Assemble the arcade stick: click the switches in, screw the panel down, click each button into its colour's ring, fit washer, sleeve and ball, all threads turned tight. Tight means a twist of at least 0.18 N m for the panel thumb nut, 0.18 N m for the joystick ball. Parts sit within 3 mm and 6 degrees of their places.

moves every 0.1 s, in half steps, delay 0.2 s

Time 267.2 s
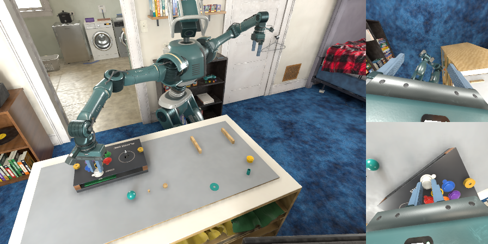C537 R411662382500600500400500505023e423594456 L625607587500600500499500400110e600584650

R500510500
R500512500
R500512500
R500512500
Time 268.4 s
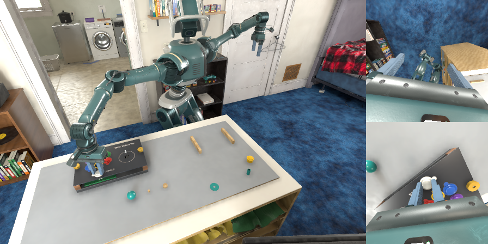C537 R411665382500600498400501505023e423596455 L626607588500600499499499400110e600584650

L497496495
hold
R497508495500500500500
hold
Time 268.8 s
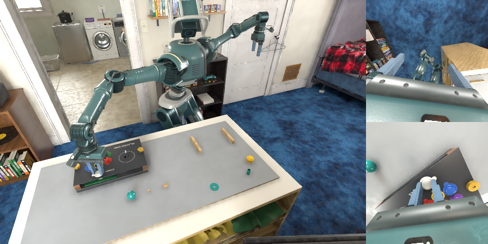C537 R411665382501600499400501505023e423595455 L625607588500600499499499400110e600584650

R498502498500500500500
hold
hold
hold
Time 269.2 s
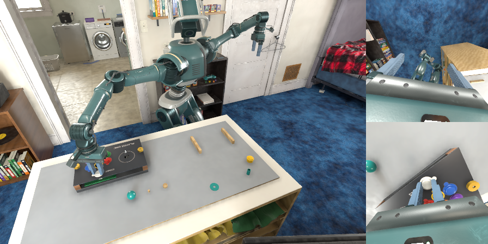C537 R411665382501600500400501505023e423595455 L625607587500600499499499400110e600584650

hold
R500502500500500500500
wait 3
R500502500500500500510
R500502500500500500507
R498502500
